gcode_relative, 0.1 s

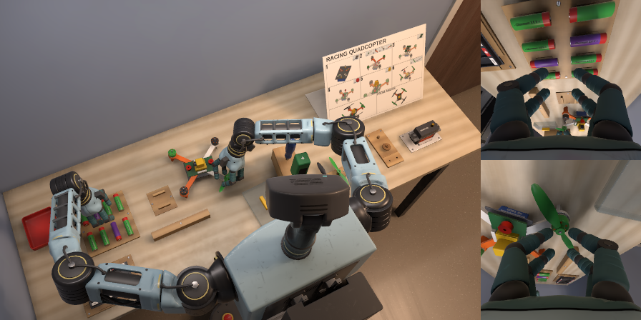R 456 -13 75, -9 33 -94, -96 -27 0, 21, tips 19 -18 131, 19 19 131, -19 18 131, -19 -18 131. L 497 385 98, -5 -23 -97, 99 -14 -2, 36, tips 18 26 131, 19 -26 131, -19 -26 131, -19 26 131. Base. Camera -175 285 1477, 42 -23 -88, -44 -90 3

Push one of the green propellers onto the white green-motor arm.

T1 G91 G1 X0.0 Y0.0 Z0.0 A0.0 B0.0 C0.0 S20.9
T2 G91 G1 X0.0 Y0.0 Z0.0 A0.0 B0.0 C0.0 S35.4
